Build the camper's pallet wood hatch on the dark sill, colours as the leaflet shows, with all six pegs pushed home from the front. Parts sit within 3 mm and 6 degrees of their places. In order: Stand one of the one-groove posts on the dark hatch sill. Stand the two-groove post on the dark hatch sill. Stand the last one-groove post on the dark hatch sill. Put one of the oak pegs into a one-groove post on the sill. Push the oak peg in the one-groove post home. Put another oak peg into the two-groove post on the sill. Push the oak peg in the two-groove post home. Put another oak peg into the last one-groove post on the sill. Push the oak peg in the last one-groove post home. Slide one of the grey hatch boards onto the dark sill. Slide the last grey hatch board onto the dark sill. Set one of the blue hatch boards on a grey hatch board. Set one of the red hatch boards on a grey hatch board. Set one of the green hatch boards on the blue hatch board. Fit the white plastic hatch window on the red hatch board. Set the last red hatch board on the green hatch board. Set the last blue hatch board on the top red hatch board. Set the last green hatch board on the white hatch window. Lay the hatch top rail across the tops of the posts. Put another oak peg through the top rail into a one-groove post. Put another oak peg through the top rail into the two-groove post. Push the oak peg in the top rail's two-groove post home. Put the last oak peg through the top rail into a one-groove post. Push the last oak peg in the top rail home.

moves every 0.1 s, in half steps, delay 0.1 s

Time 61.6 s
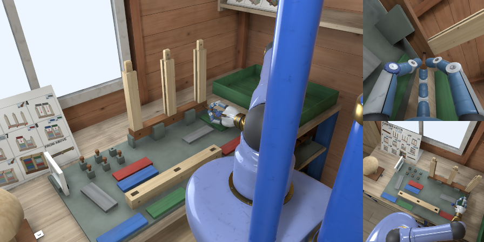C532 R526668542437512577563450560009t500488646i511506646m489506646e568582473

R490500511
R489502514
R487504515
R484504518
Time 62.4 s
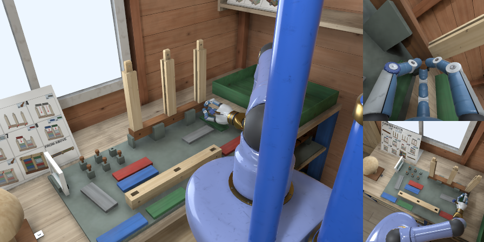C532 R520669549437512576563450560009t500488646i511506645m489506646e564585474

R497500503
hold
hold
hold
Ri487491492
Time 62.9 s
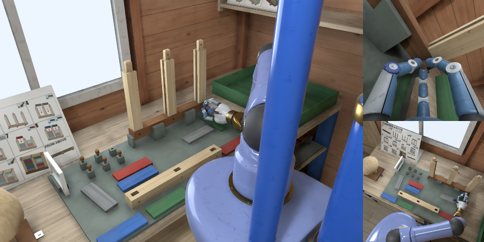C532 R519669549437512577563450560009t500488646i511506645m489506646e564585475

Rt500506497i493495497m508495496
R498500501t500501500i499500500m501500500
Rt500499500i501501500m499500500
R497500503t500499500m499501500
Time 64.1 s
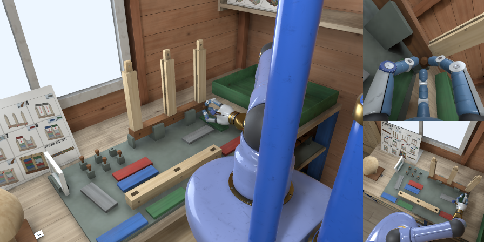C532 R522669546437512577563450560022t500481646i516510646m483509646e566584474

R516488510
R517486512
R510490513
R500494513
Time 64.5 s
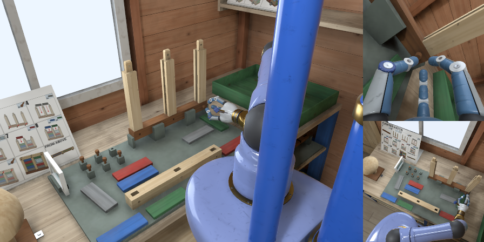C532 R525666549437512577563450560023t500480646i517510646m483510646e567582473

R491498513
R491500513
R492500510
hold
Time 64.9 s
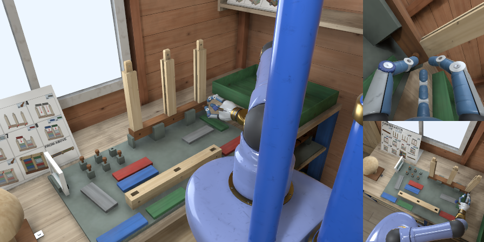C532 R524666551437512577563450560023t500480646i517510646m483510646e566583474

hold
hold
Rt500499501
R504500494i501500500m499501500
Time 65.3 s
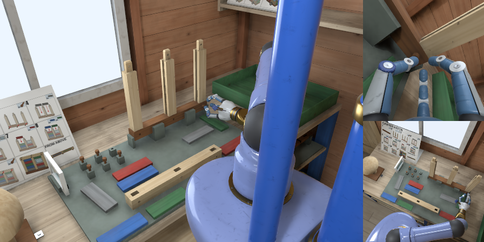C532 R524666551437512577563450560023t500480646i517510646m483510646e566583474

R509500482
R501496469494500496500e495476498
R476490454483498492500
R447484443474498488500
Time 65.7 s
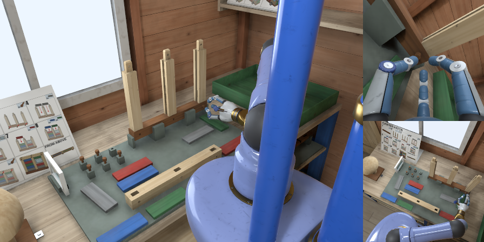C532 R523666545437518576562452563025t500479647i517510646m482511646e564577473

R430480431469498486500
R421478424466496483500
R417476422463496482500
R416476420463496482500
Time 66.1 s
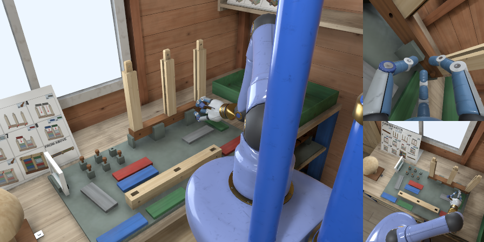C532 R507662530439541568556461573025t500479647i518510646m482511646e553557468

R418478419463496482500
R418480419462498480500
R416480420462500480500
R414480419464500479500
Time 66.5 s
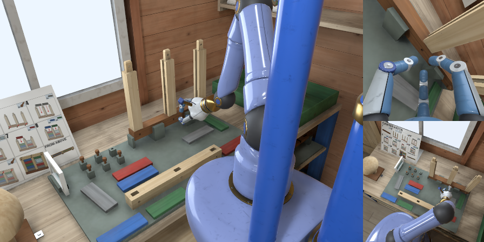C532 R491658513446565554551475582025t500479647i518510646m482511646e540541458

R416484418464502479500
R416486420464504479500
R417490422466508478500
R415494422467510476500
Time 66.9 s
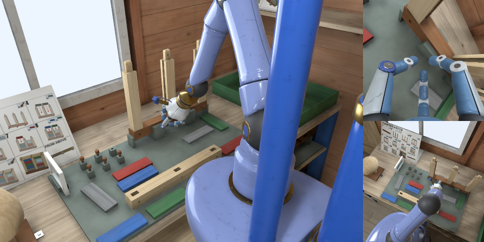C532 R474656496458583537551488585025t500479647i518510646m482511646e526531446

R414498423469512475500
R409500432471512476500
R401504444473512475500e412522466
R394508457473512475500
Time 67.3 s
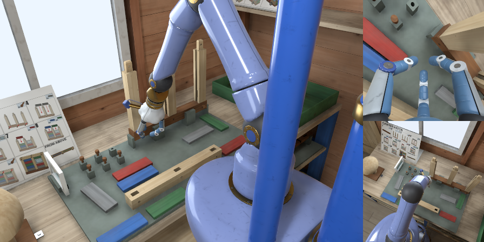C532 R455656481476595520557497582025t500479647i518510646m482511646e507532436

R389512470476510476500
R388516482477508480500
R386518491478508481500
R391516498481508482500
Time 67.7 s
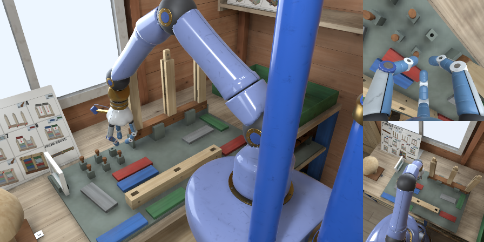C532 R429660476495600503563501578025t500479647i518510646m482511646e489547438

R402514499484506485500
R422512499489504490500
R445508501491502495500
R468504502495502498500
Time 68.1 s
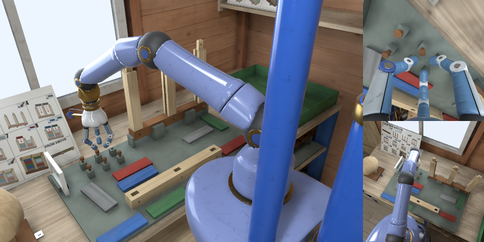C532 R415662476502600495565502576025t500479647i518510646m482511646e478568439

hold
hold
hold
hold
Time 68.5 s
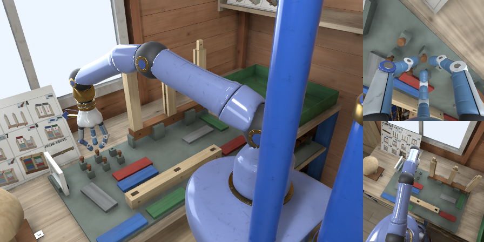C532 R414663476503600494566503575025t500479647i518510646m482511646e477570439

hold
R500512500
R500524500
R499530498
R499526498
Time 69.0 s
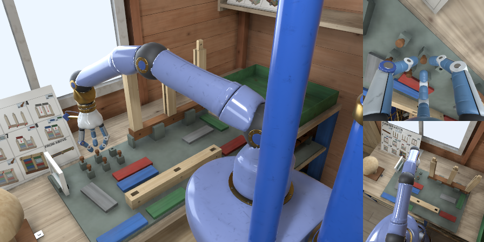C532 R414666476502600494566503575025t500479647i518510646m482511646e476573440

R500516500
hold
hold
hold
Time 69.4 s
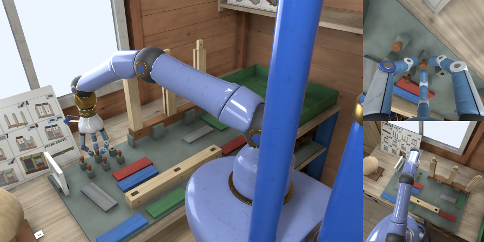C532 R414669476502600494566503575025t500480647i518510646m482511646e476574440

Rt500506499i496498500m503498500
hold
Rt500506500i496498500m503498500
Rt500504500i496498500m504498500
Rt500504500i496498500m504498500
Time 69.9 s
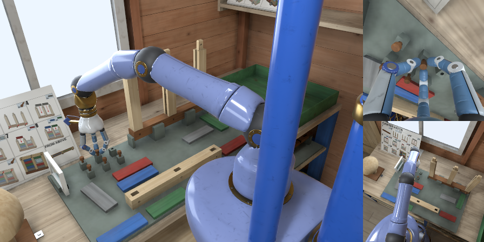C532 R414669476502600494566503575015t500486647i514508647m485509646e476574440

Rt500505500i496498500m504498500
Rt500501500i499500500m500499500
Rt500504497i493496496m506496496
R500500500t500509495i487492492m512493493
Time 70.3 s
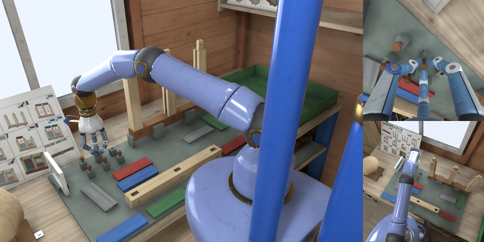C532 R414669476502600494566503575011t500488646i512507647m487507646e476574440

Rt500512493i484490489m517491490
Ri485491490m516492491
hold
Ri485492491
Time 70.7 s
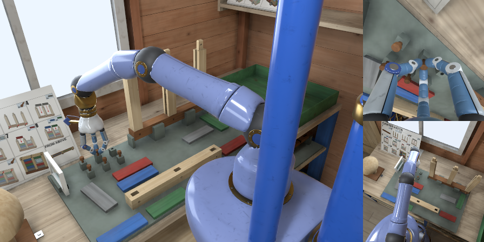C532 R414669476502600494566503575009t500489646i511506646m488507646e476574440

hold
Rm515491491
R500492500
R500476500
R507458501503498501500
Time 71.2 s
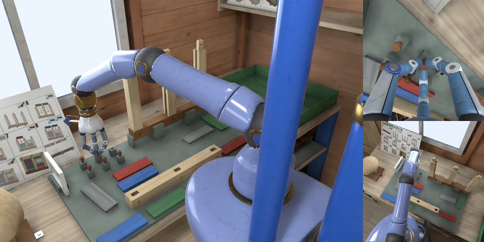C532 R414667476502600494566503575009t500489646i511506646m488507646e476573440

R520440504507496506500
R541430507512494512500
R569428512519492518500
R587432512524488522500e588364477
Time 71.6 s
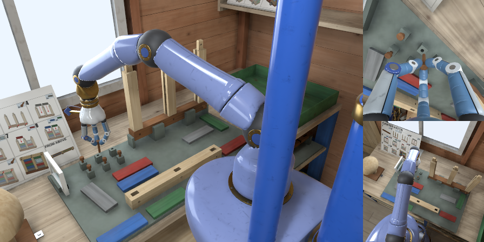C532 R419655477496600501563502578009t500489646i511506646m488507646e485552437

R593434514526486523500e597380472
R593440514525486521500
R593448514525488521500
R593458519525490521500
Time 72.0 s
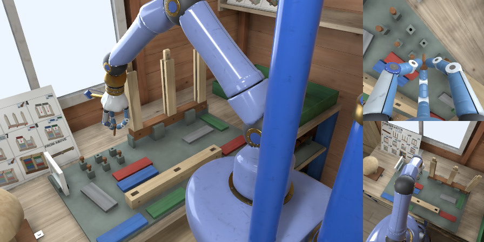C532 R438642481478596519555497583009t500489646i511506646m488507646e505529430

R593472525526490523500
R591488530528490522500
R593504534528492522500
R590520538528494522500
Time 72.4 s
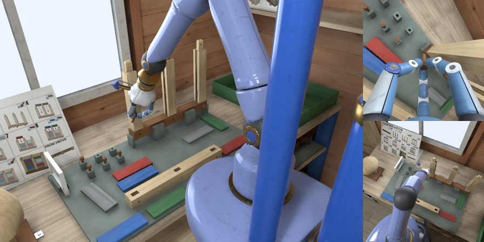C532 R457637487460585535550488586009t500489646i511506646m488507646e522522429

R585534540531496523500e543516550
R576544540531498523500e523532564
R567548540532498521500
R561548540533500520500
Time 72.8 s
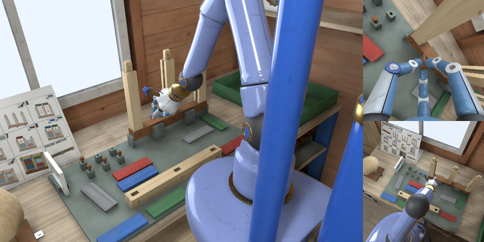C532 R474644495447568550551478583009t500489646i511506646m488507646e529528442

R551550538535502519500
R544552537535502519500i486491492m516492491
R539552537534502517500
R537552538536502516500
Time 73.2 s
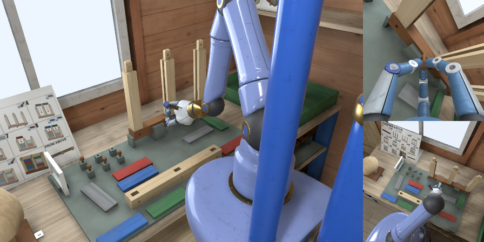C532 R484654503439547564554466577009t500489646i511506646m488507646e532546461

R535554537536504516500
R531552534534504515500
R527546529531504514500
R522536523525502511500
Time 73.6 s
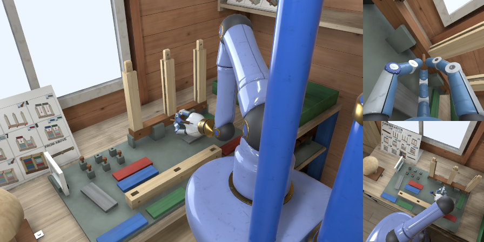C532 R491665512437521575561453564009t500489646i511506646m488507646e536571474

R514526516517502508500
R509516509511502504500
hold
hold
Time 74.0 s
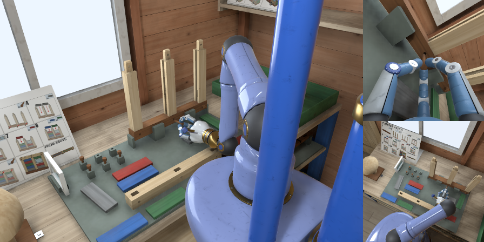C532 R494668514437512577563450560009t500489646i511506646m488507646e537580476

hold
R497498503
R495496509
R492496510
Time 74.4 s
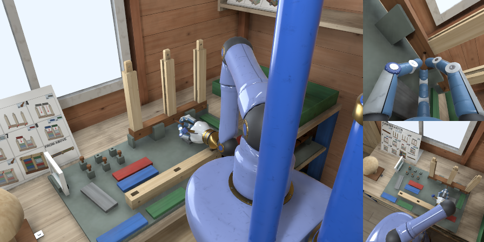C532 R493668515437512577563450559009t500489646i511506646m488507646e537580476

R490498511
R488502512
R485504516
R483506517
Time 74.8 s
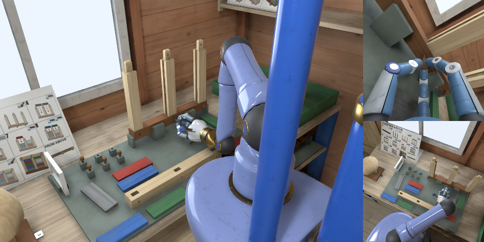C532 R490668518437512577563450559009t500489646i511506646m488507646e536580476

R484506518
R482504519
R484502518
R490500511i485492491
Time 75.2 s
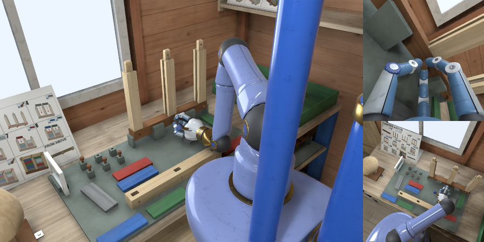C532 R487669522437512577563450559009t500489646i511506646m488507646e534581476

hold
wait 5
R502500499t500507497i490495495m510494494
hold
hold
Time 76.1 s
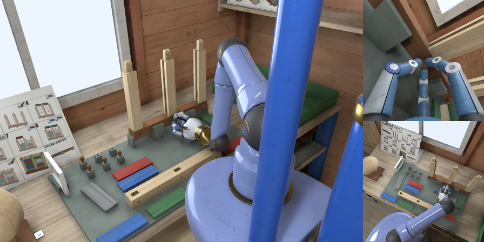C532 R487669522437512577563450559010t500488646i511506646m488507646e534581476

Ri489496494
Rt500506497i492497496m508495496
Rt500502499i497499499m503498499
R498500501t500499500i501500500m499500500
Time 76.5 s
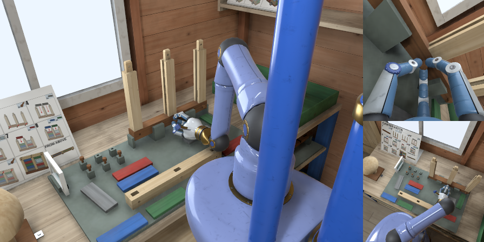C532 R487669522437512577563450559010t500488646i511507646m487507646e534581476

R499500503t500498500i501500500m499501500
R497500503t500498500i502501500m499501500
Rt500498500i502501500m498501500
Rt500495500i504503500m496502500
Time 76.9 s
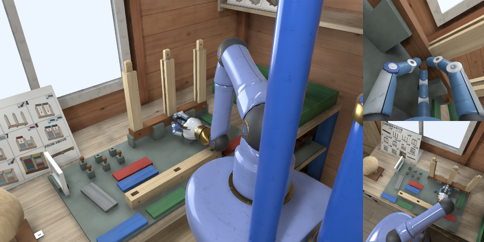C532 R486669523437512577563450559015t500486646i514507646m486508647e534581476

R506500493t500495500
R511500486m498501500
R516500482t500498500
R515498484t500499500
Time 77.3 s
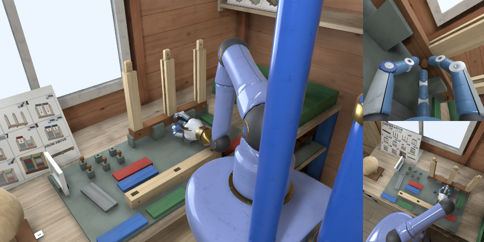C532 R488669520437512577563450559023t500481646i517510646m483510646e535581476

R516494497
R517490508e504490498
R517486514e505486497
R513488514e505488497
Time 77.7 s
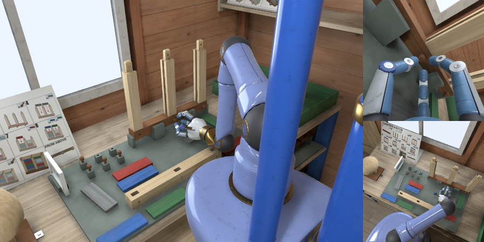C532 R492667521437512577563450559023t500480646i517510646m483510646e536579476

R504492514e499492498
R495496513e497498499
R491498513
R492500510
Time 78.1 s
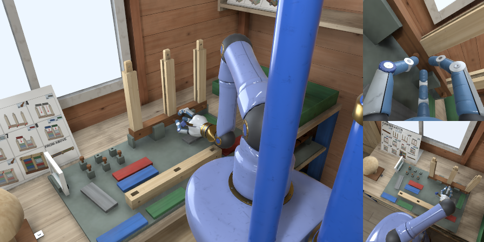C532 R492666524437512577563450559023t500480646i517510646m483510646e536578476

hold
R496500502
hold
hold
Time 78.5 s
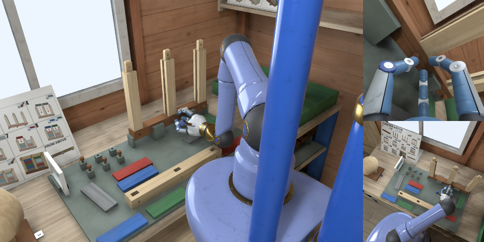C532 R491666524437512577563450559023t500481646i517510646m483510646e536578476

R507500490t500498501i501500500
R512500479497498499500
R502494471490498498500
R481490465480498496500
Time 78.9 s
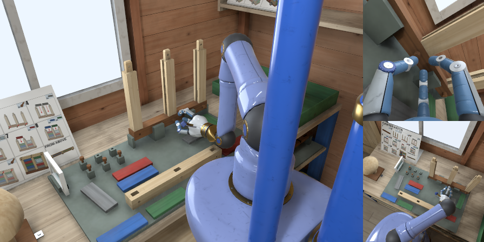C532 R492666520437516576562452562025t500479647i518510647m483510646e536576475

R463484458472498491500
R456480452466498489500
R452478449464498488500
R450480448464498488500
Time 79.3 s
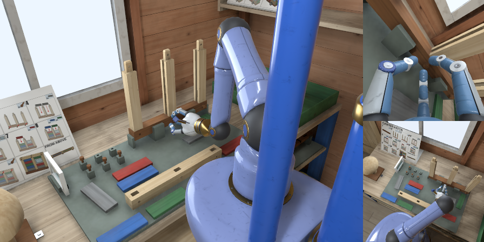C532 R484663511438535570559463572025t500479647i518510647m483510646e531560469

R450480450464498488500
R450480450464498488500
R448480449463498486500
R443480449463498486500
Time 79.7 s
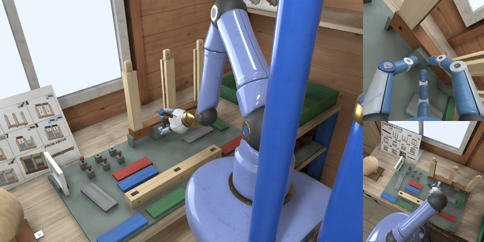C532 R473660500441557557556478580025t500479647i518510647m483510646e526544459

R439482449463498486500
R437484450463500486500
R433488450464502484500
R425490449465504481500
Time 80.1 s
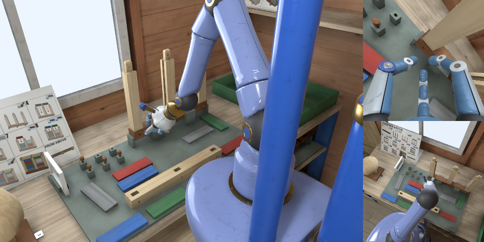C532 R458657487449577538555495583025t500479647i518510647m483510646e521535448

R415496449468506479500
R407500451469508477500
R399506454472508473500
R397506459474508472500e388528435
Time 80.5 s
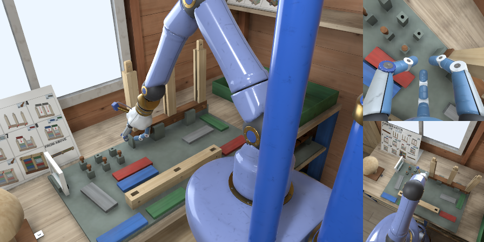C532 R441658478463590524559503581025t500479647i518510647m483510646e502535436

R397508464476508472500
R400510469478506471500
R399514472478504471500
R400514476478502471500
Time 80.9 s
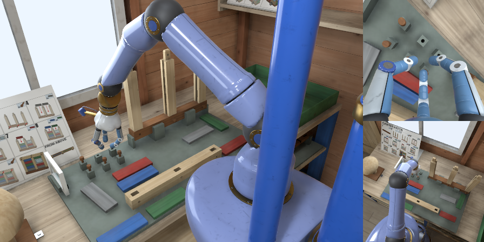C532 R418660470486599506563504577025t500479647i518510647m483510646e482548428

R411512480479502474500
R424510483484502479500
R444506489489502485500
R464504493491502491500
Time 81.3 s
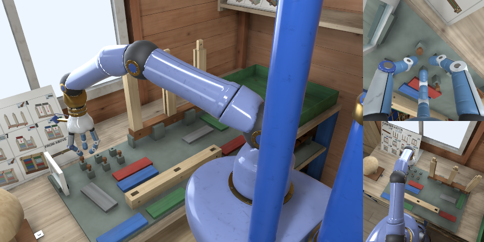C532 R405662467501600496565503576025t500479647i518510647m483510646e470572429

R483502497496500495500
hold
R498498501
hold
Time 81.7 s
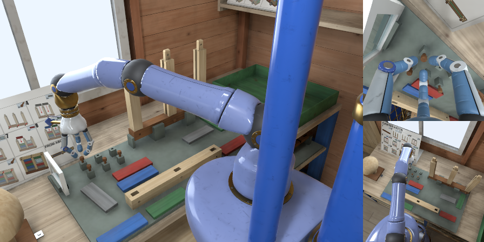C532 R402663466503600494565502576025t500479647i518510647m483510646e469579430

hold
R500512500
R498524501
R498530501
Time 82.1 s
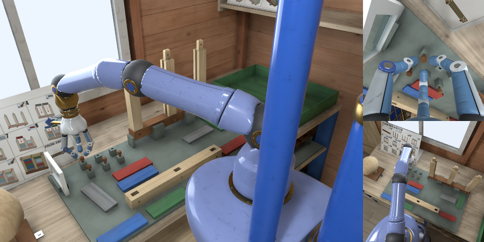C532 R402666466503600494565503576025t500479647i518510647m483510646e468581430

R498526501
R500516500499500503500
hold
hold
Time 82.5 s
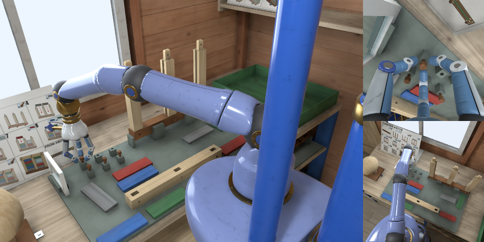C532 R402669466502600494565504576025t500479647i518510647m483510646e468582431

hold
R500500500
Rt500506500i496498500m504498500
hold
Rt500506499i496498500m504498500
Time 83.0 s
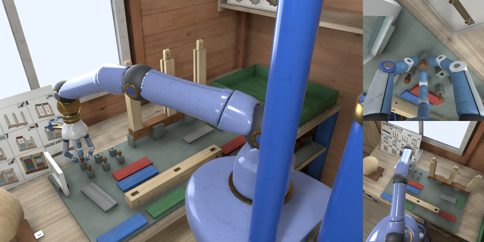C532 R402669466502600494565504576019t500483647i516509647m485509647e468582431

Rt500506500i495498500m504498500
Rt500506500i495498500m504498500
Ri495498500m504497500
Rt500503498i496498498m504498498
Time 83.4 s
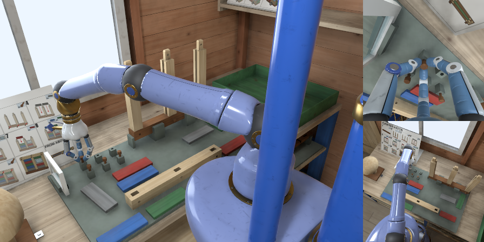C532 R402669466502600494565504576012t500488648i512508648m487508647e468582431

Rt500507496i490494494m510494494
Rt500512492i485490489m516491489
Rt500513493i484490489m517490489
Rt500512493m516491490
